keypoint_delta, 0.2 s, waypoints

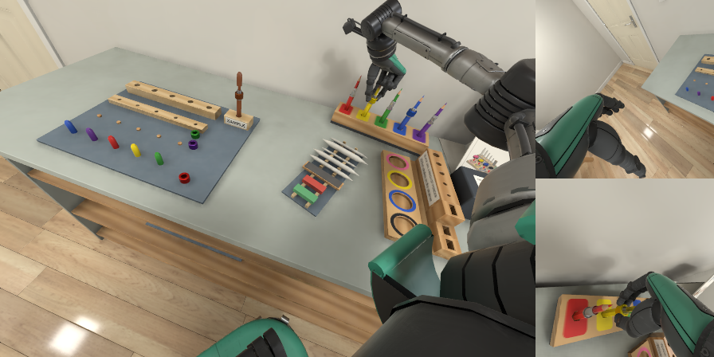R 363 293 615, 8 99 -10, 86 -2 50, 15, tips 15 31 124, 24 58 125, 7 63 126, -10 42 56, -22 42 51. L -451 -81 95, 0 100 0, 76 0 -65, 96, tips 15 12 123, 21 -106 124, 4 -106 125, -13 -107 122, -28 -104 102. Base. Head -32 39. Camera 1208, 9 76 64, 99 -12 0

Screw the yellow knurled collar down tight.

R497500496512500493501501518t500498500i500502500m500502500r500499501l501500500 L500500499 B500500500 E500500
